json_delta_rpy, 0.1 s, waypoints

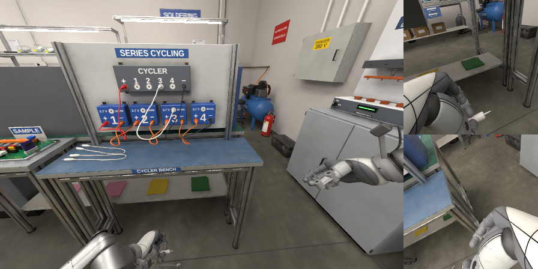R 415 -345 821, 5 81 -58, 77 -40 -50, 10, tips 17 32 122, 18 70 124, 7 47 80, -11 44 72. L 441 121 450, -2 -42 -91, -100 6 0, 0, tips 18 -40 123, 20 -61 123, 7 -48 71, -11 -46 63. Base. Camera 143 -8 1125, 90 -7 -44, -8 -100 0

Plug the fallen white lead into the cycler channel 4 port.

{"right": {"position": {"x": 0.0, "y": 0.5, "z": 19.0}, "rotation": {"roll": 0.0, "pitch": 0.0, "yaw": 0.1}, "thumb": {"thumb_x": 0.3, "thumb_y": -0.4, "thumb_z": -0.1}, "index": {"index_x": -0.1, "index_y": 0.0, "index_z": 0.3}, "middle": {"middle_x": 0.0, "middle_y": 0.2, "middle_z": 0.3}, "ring": {"ring_x": 0.0, "ring_y": -0.1, "ring_z": -0.6}}, "left": {"position": {"x": 0.5, "y": -0.4, "z": 19.3}, "rotation": {"roll": -0.1, "pitch": 0.2, "yaw": 0.3}, "thumb": {"thumb_x": 0.0, "thumb_y": -4.7, "thumb_z": -1.3}, "index": {"index_x": -0.1, "index_y": 4.7, "index_z": -2.4}, "middle": {"middle_x": 0.0, "middle_y": 0.0, "middle_z": 0.1}, "ring": {"ring_x": 0.0, "ring_y": 0.0, "ring_z": 0.1}}, "base": {"forward": 0.0, "left": -0.1, "turn_left": 0.0}}
